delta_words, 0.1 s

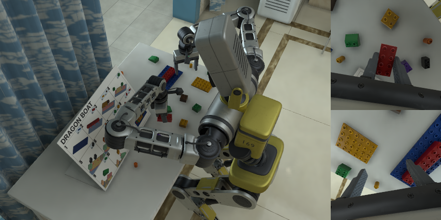R 96 1202 1179, 5 100 -3, -96 4 -26, 85. L -9 1202 896, 15 99 -1, 0 -1 -100, 31. Base. Camera 1274, 0 79 61, 100 0 0

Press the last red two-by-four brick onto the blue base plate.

R right 27 down 2 near 11 tipnear 2 ccw 14 tipright 1 L left 7 down 1 away 61 tipaway 2 ccw 18 close 10 B500500500
